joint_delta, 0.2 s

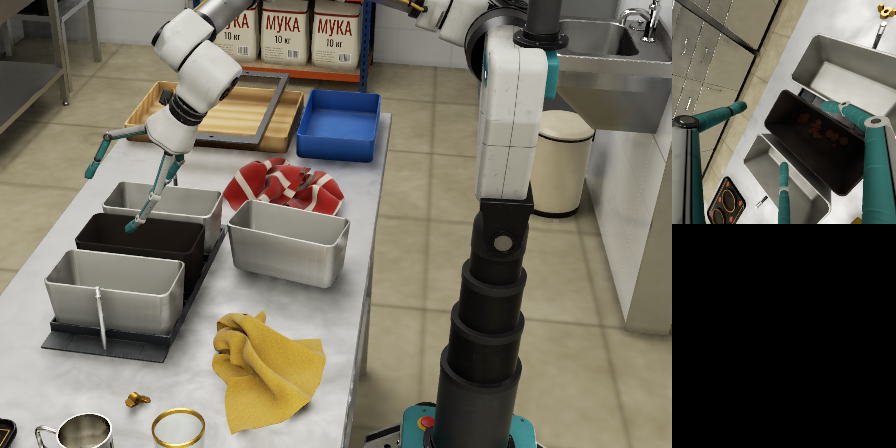R joints 109 3 -108 78 -104 70 82, 662 132 170, 56 -2 -83, -83 3 -56, 127, tips 0 -70 199, 60 35 199, -60 35 200. Torso joints 367. Base. Camera 173 1416 926, 8 -85 -51, -99 -11 3

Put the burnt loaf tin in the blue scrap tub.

R495493495501486494515501t500501500i500500500m500500500 B500500500
